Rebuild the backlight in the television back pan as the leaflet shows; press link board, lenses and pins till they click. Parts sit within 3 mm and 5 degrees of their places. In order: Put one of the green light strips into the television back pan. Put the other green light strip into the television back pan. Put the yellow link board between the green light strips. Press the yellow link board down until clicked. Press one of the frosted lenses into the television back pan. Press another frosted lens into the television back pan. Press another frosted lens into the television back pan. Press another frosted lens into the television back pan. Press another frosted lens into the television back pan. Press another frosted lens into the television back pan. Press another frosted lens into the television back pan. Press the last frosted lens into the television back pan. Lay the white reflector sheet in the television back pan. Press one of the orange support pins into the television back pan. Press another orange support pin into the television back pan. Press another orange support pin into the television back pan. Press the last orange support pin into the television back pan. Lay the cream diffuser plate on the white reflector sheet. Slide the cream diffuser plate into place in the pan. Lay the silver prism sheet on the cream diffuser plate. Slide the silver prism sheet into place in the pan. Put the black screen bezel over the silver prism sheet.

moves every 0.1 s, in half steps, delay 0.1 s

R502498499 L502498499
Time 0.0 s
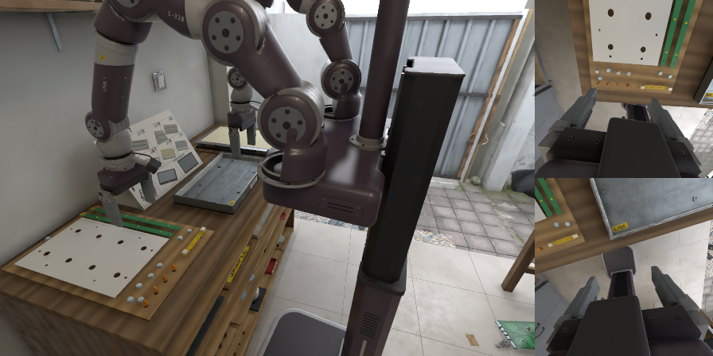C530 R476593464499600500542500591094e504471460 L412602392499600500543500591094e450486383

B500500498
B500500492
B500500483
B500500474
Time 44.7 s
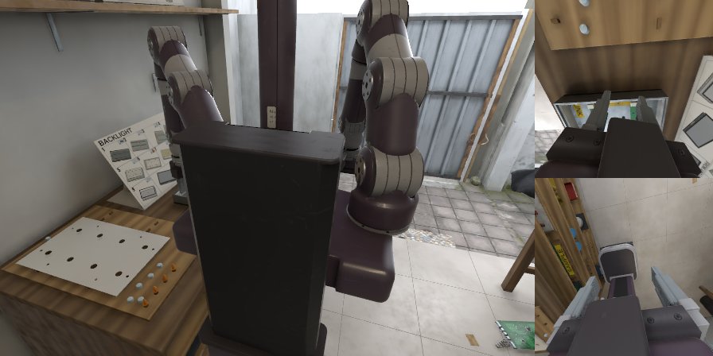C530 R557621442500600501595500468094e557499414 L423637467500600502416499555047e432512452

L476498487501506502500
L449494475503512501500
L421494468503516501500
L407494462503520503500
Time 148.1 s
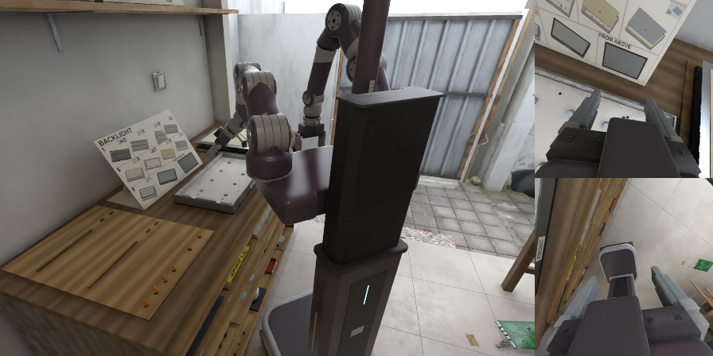C530 R538622520500600500592500540094e556499497 L427631548431572509512499599079e481539496

B540461575
B537464571
B533468563
B527473553
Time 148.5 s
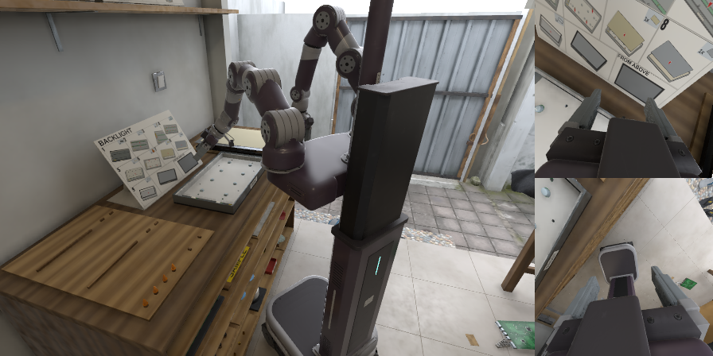C530 R527622537499600500581501558094e549499518 L413632541431572494490499600079e476539502

B521479539
B513486525
hold
hold
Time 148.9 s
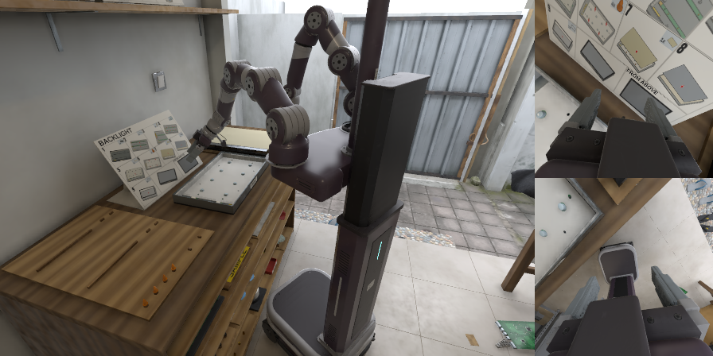C530 R520622545499600500575501566094e543499530 L406632537432572487480499598079e472539504

hold
hold
hold
hold
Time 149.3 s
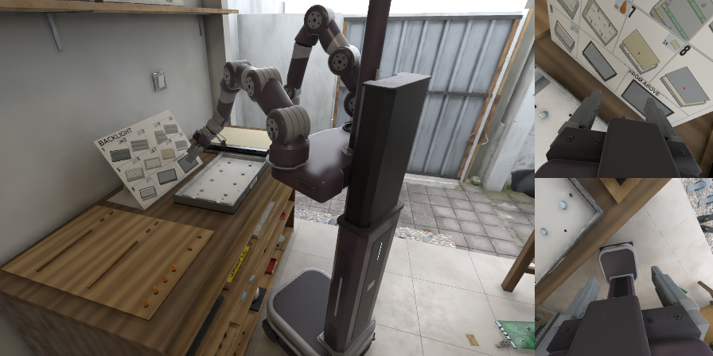C530 R521621544499600500575500566094e543499530 L406631536431572487480499598079e472539504

hold
hold
hold
hold
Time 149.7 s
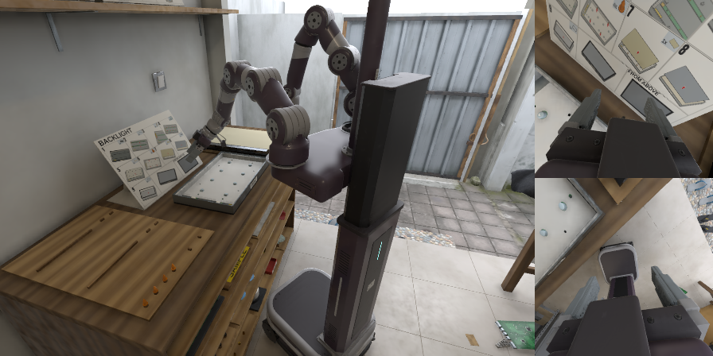C530 R521621544499600500575500566094e543499530 L406631537431572487480499598079e472539504

L502498495
L503498472495506498500
L504496439490512495500
L507496409485518493500
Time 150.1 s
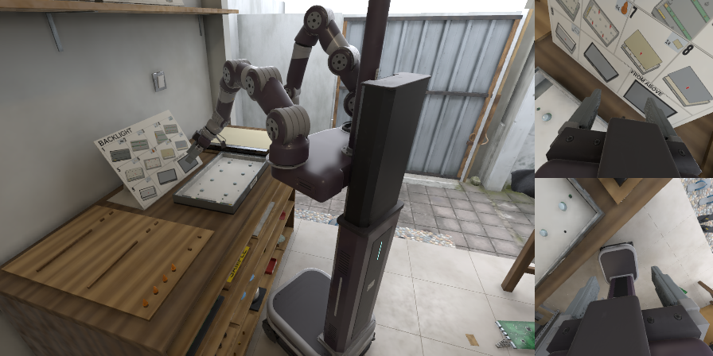C530 R520622544499600500575500566094e543499530 L407631533432572488483501599079e472538503

L508496394480520492500
L509498385480522490500
L508498383481520488500
L508500383487518486500
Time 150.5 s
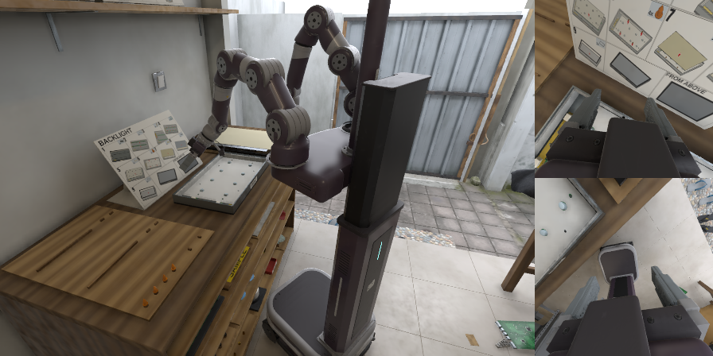C530 R521621544499600500575500566094e543499530 L408631514434574488497513599079e470529494

L511500384491514486497
L511502384497510484500
L511502386500506483466
L512502388504502482500
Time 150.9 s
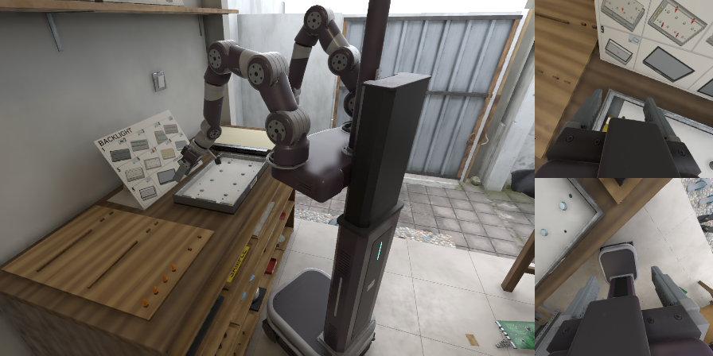C530 R520621544500600500575500566094e543499530 L409631491440580491510519598076e466522479

L512502388508500480476
L512502388511498482500
L512504388511494482500
L513504390511492482500
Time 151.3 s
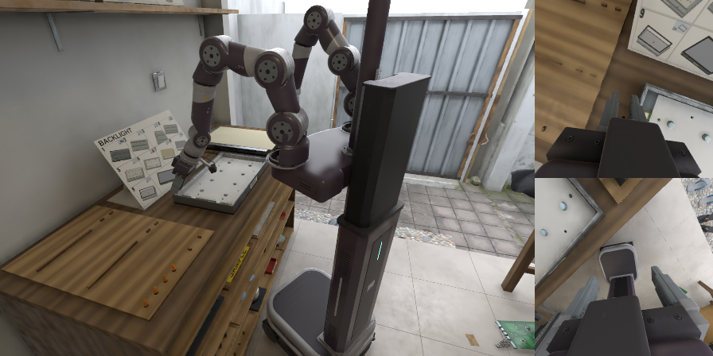C530 R520621544500600500575500566094e543499530 L411632467451587496514512598022e465518460

L513504390509494482500
L512504388502496480500
L512502388495498480500
L508504402494500483500
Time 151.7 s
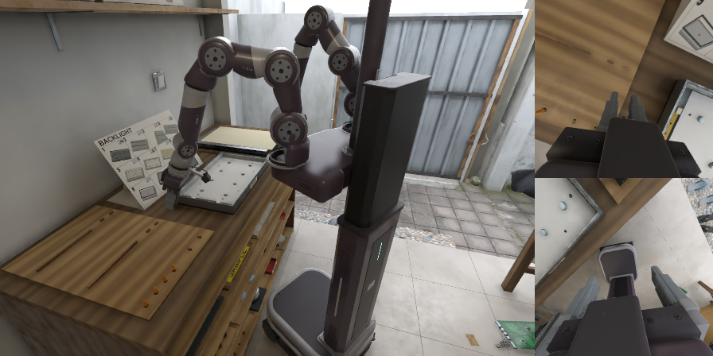C530 R521621544499600500575500566094e543499530 L413633441466594499512505599022e466518444

L507504417495500485500
L508504425495500487500
Re502500499 L510506420495502487500e449490446
L511506409495504485500
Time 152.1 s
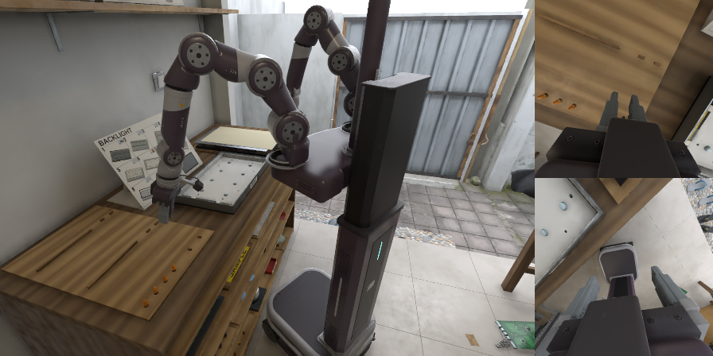C530 R520622544499600500575500566094e543499530 L414634423476597497513507599022e457514433

L512510401497504484500
L513508390497504484500
L509506387499508485500
L508506387502510487500
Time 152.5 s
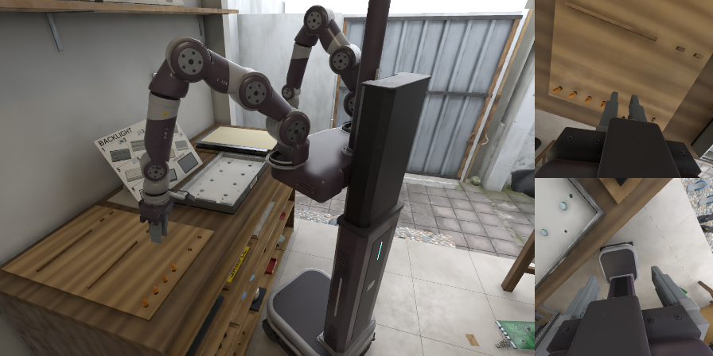C530 R520621544499600500575500566094e543499530 L416635405486599496517507598022e454516419

L506508388502512489500
L506508388501512491500
L505510392501512491500
L505516403502512493500
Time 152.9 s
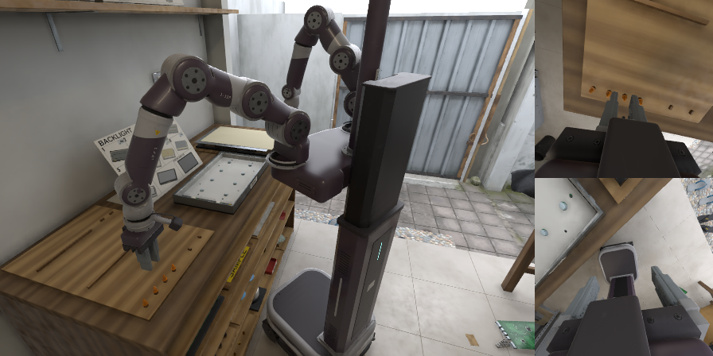C530 R520621544499600500575500566094e543499530 L418637381495600499525503597022e455523405

L502522425501510496500
L501530453499506498500
L498526477
hold
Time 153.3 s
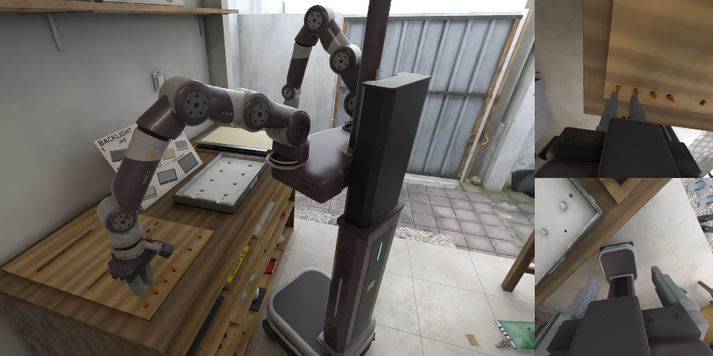C530 R520621544499600500575500566094e543499530 L420643365500600501531499595022e456533396

L498502501
hold
hold
L500498500
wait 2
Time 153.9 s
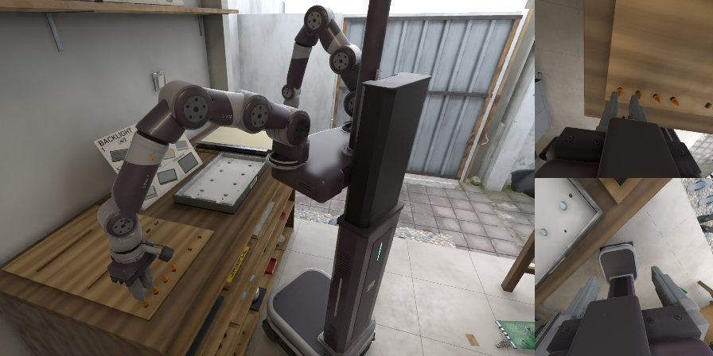C530 R520621544499600500575500566094e543499530 L419644364500600500531500595022e456535395

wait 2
L500512494
L500526487502502499500
L501530489
L500526494
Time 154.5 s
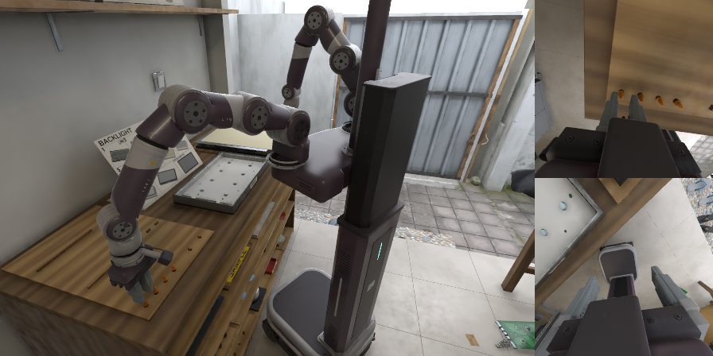C530 R521621544499600500575500566094e543499530 L419647363500600500532500595022e455538394

L502514499
hold
hold
hold
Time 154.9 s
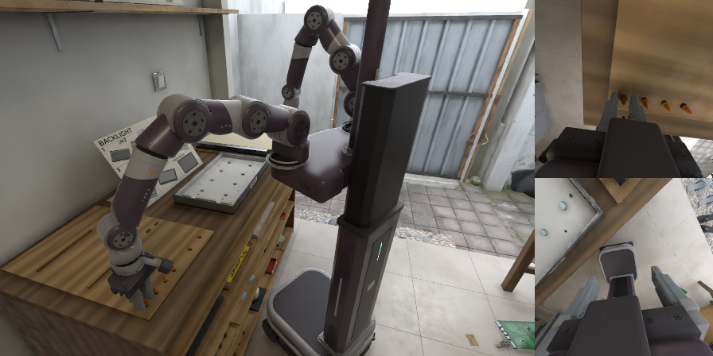C530 R520621544499600500575500566094e543499530 L419650362500600501532499595022e454542393

L502498499500500500478
hold
hold
hold
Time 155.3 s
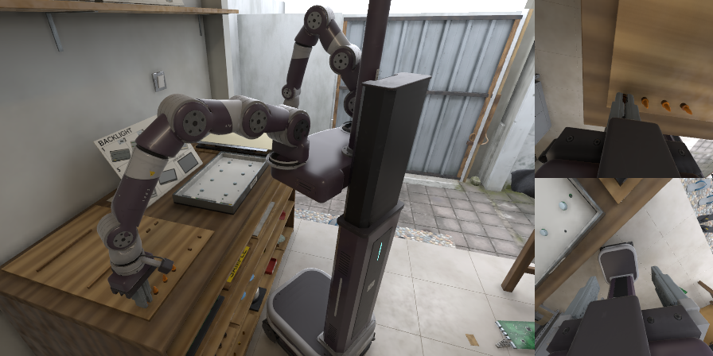C530 R520621544500600500575500566094e543499530 L419650362500600501532499595006e455542393

L503494501
L501478502
L502458506
L503444527
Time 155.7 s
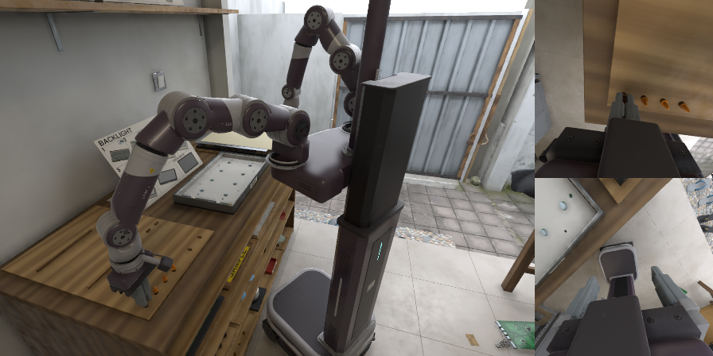C530 R520621544500600500575500566094e543499530 L419648362500600500532500595007e455540393

L504442556
L503458583
L506476602
L507488612
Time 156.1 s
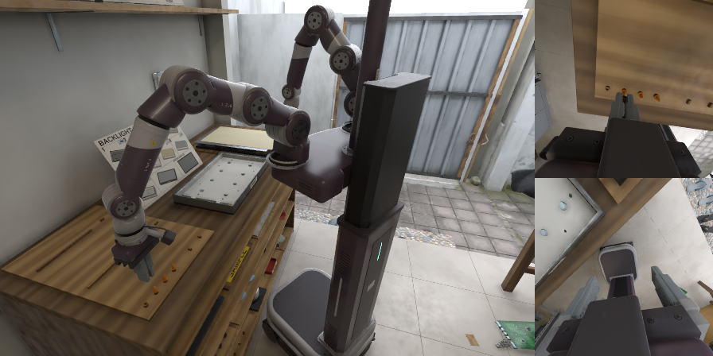C530 R521621544499600500575500566094e543499530 L419638375500600500532500595007e456528400

L507492612
L507492612
L507492612
L507492612
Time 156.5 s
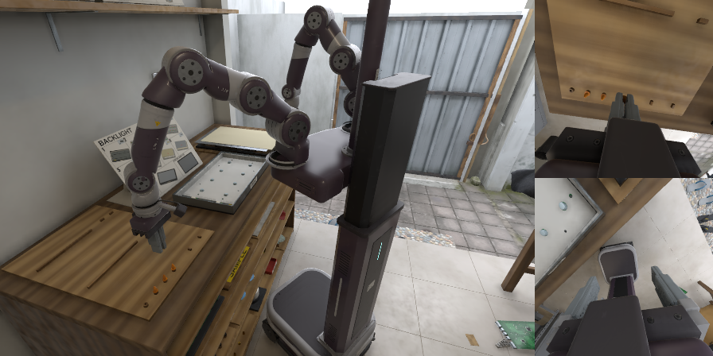C530 R520621544500600500575500566094e543499530 L420637395500600500532500595007e453521412

L507494612
L507494612
L507494612
L504492611
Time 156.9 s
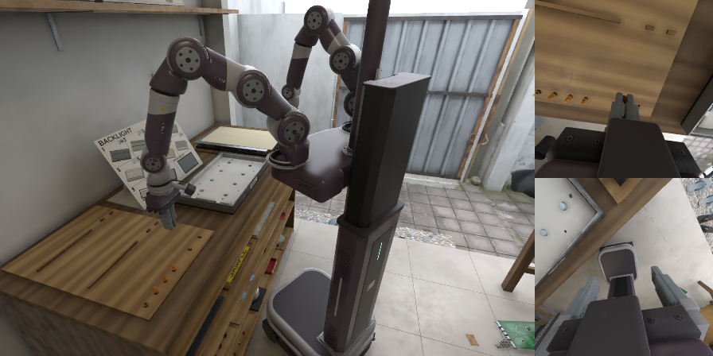C530 R520621544500600500575500566094e543499530 L420636418500600500532500595007e452516426

L504492611
L506492610502500499500
L507494612
L507494612
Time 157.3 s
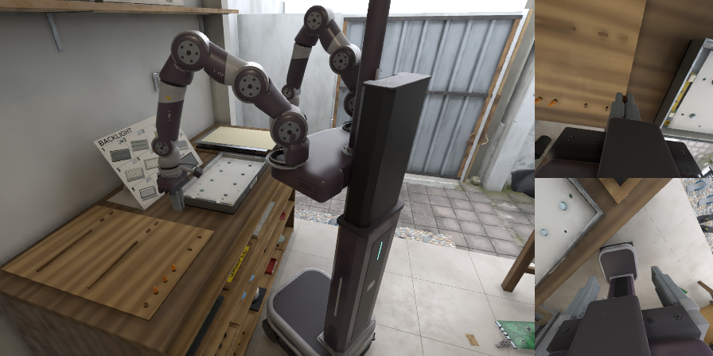C530 R520621544500600500575500566094e543499530 L421634443500600500532500595007e451514441

L507492612
L506492610
L504492611
L504494611
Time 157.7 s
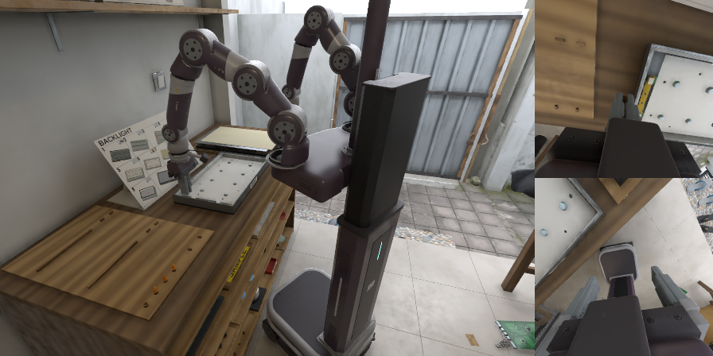C530 R520621544500600500575500566094e543499530 L422633466500600500532500595007e453513457

L505494613
L505494613
L504492611
L505498606
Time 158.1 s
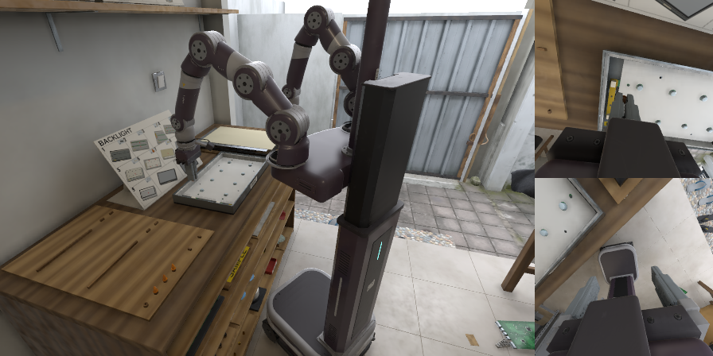C530 R520621544500600500575500566094e543499530 L422632489500600500532500595007e456515470

L506506597
L505520581
L504532560
L504540535
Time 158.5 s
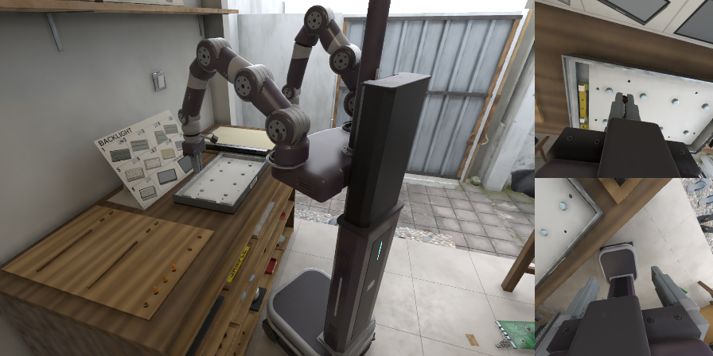C530 R520621544499600500575500566094e543499530 L423634506500600500532500595007e458520482

L503538514
L501522502
L502506499
hold
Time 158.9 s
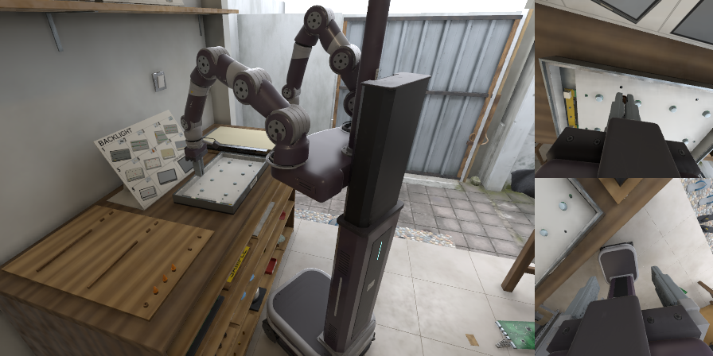C530 R520621544499600500575500566094e543499530 L423641511500600501532499595007e456527485

hold
hold
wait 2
L496512495
L493526492
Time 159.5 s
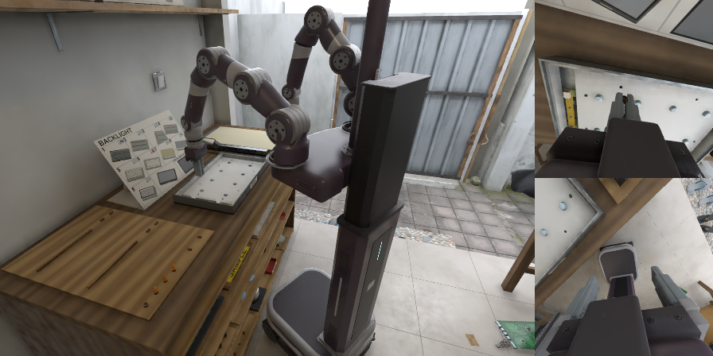C530 R520621544500600500575500566094e543499530 L423641511500600501532499595007e456527486

L493532492
L498528494
L501520497
L502514499
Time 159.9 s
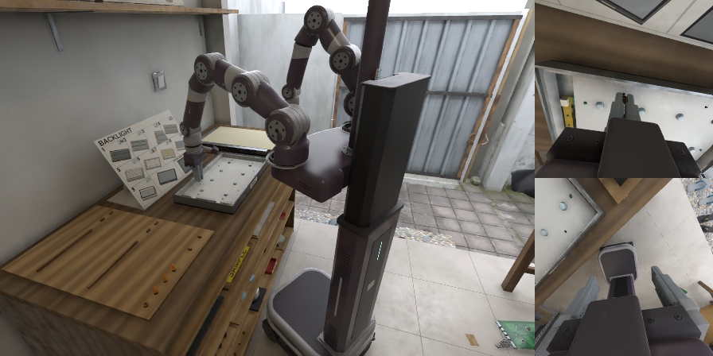C530 R520621544499600500575500566094e543499530 L422646510500600501532499595007e453532486

L503512501
L502514499
L502516499
L502518499
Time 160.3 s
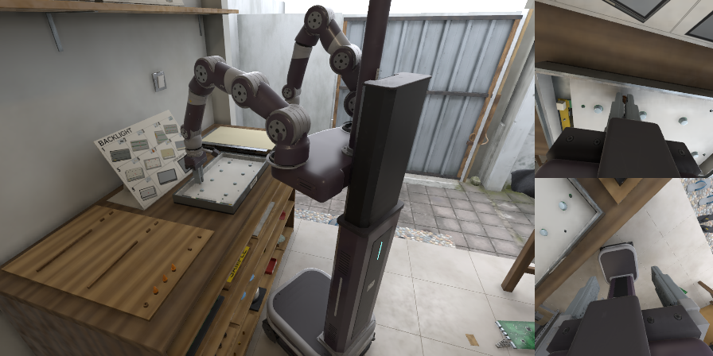C530 R521621544499600500575500566094e543499530 L422649510500600501532499595007e453534486

L502516499
hold
hold
L502508499
